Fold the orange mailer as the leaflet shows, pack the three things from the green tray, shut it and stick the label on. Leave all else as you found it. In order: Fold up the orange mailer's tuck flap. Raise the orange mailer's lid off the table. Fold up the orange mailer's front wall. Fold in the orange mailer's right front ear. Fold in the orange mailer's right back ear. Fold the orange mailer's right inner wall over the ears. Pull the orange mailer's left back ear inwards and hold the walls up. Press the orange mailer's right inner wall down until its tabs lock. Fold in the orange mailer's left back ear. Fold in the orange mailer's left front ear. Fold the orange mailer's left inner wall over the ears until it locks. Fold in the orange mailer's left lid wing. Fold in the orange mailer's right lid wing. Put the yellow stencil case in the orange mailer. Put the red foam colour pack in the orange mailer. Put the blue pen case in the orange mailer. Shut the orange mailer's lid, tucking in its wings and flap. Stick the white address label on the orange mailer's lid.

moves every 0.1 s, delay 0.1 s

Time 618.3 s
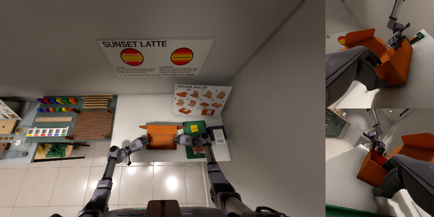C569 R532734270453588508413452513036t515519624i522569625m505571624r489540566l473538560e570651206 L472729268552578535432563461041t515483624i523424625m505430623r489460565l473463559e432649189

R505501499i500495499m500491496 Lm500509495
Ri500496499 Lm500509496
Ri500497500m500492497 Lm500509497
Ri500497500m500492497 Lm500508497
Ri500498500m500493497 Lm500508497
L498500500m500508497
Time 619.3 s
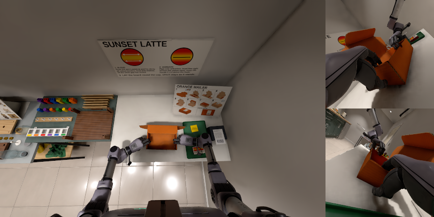C569 R533734270453588508413452513038t515519624i523572625m505572624r489540566l473538560e571651206 L472729268552578536432563461042t515483624i523424625m505429624r489460566l473462559e432649189

Ri500499500 Lm500502499
Ri500500499m500496499 Lm500501500
Lm500500501
Rm500497499 Lm500499500
R500500499i500501500m500497499 L501500500m500499500
R499500499i500501501m500498499 L503500500m500499500
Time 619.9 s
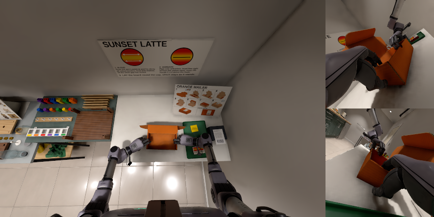C569 R533734270453588508413452513038t515519624i523573624m505572625r489540566l473538560e571651206 L472729268551578536433563461043t515483624i523424625m505427625r489460566l473462559e433649188

R498500500 L504499500m500498500
R497498500i500501501m500499500 L504498500m500497500
R496490500 L503491500
R496482500m500501500 L501483499
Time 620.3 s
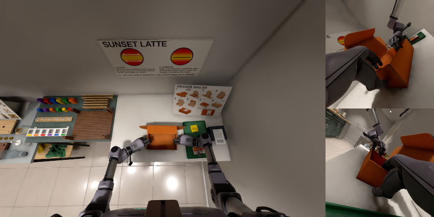C569 R532734269453588508413452513039t515519624i523574626m505571624r489540566l473538560e571651204 L474728269551578536433563461044t515483624i523424625m505425625r489460566l473462559e434649187

R496474500m500503501 L500480499
R496469500m500503501 L500482500
R497469500 L500487500
R497473500m500501500 L500493500
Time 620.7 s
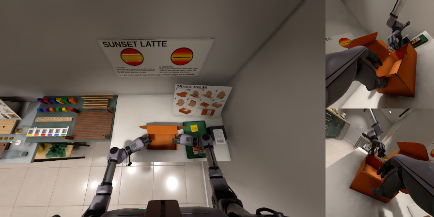C569 R531722270453588508413452513040t515519624i523574626m505574625r489540566l473538560e571650196 L474720268551578536433563461044t515483624i523424625m505424625r489460566l473462559e433647181

R498484500
hold
hold
hold
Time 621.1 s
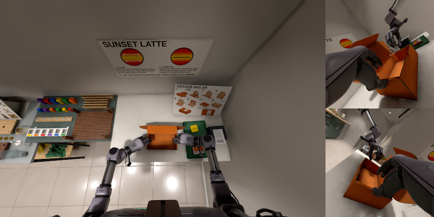C569 R530716269453588508413452513041t515519624i523574626m505574625r489540566l473538560e571650194 L474719268551578536433563461044t515483624i523424625m505424625r489460566l473462559e433647181

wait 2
R500500501 L500500501
hold
L501500501
hold
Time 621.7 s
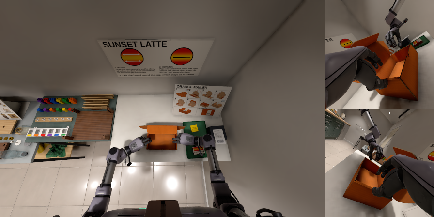C569 R530716270453588508413452513041t515519624i523574626m505574625r489540566l473538560e571650194 L474719269551578536433563461044t515483624i523424625m505424625r489460566l473462559e433647181

hold
R495497499499507502500t500502500i500497500m500498500 L489496502498506502500t500498500i500501500m500501500
R489496497498514503500t500505500i499494500m500495500 L478492505496512504500t500495500i500504500m500504500
R481498495498517504500t500505500i499493500 L471489508495514504500
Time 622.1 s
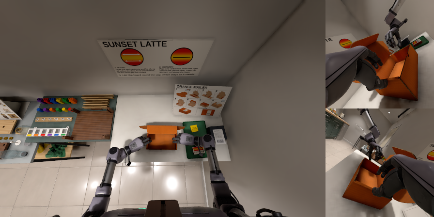C569 R529715270452587510415451520038t515520624i523573626m505573625r489540566l473538560e570649190 L472718269552579532429561464043t515482624i523424625m505425625r489460566l473462559e429647184

R475501495498516503500t500505500i499493499m500495500 L470490509495513503500t500496500i500504500m500504500
R466507495498512502500t500504500i499493499m500495500 L468490515497509501500t500496500i500504500m500504500
R458515495499507500500t500504500i499494500m500495500 L467489522500502497500i500504500
R459525496t500504500m500495500 L471491527502495494500t500496500i500504500m500504500
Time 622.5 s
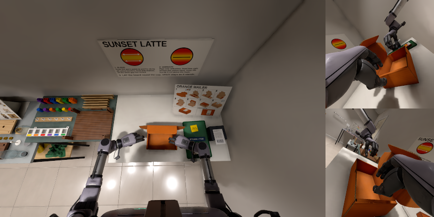C569 R516717268451586517423449538024t515526624i522564625m505566625r489540566l473538560e556648184 L458713274554582519423557472032t515477624i523430625m505430625r489460566l473462559e418646194

R467533496t500505500i500495500m500495500 L478494529503491492500t500496500i500504500m500504500
R483541498t500505500i499494500m500495500 L488496535504491493500t500496500i500504500
R496543500t500505500i499494500m500495500 L496498540503494496500t500496500i500504500m500504500
R502533501t500505500i499494500m500495500 L508500540501497498500t500496500i500504500m500504500
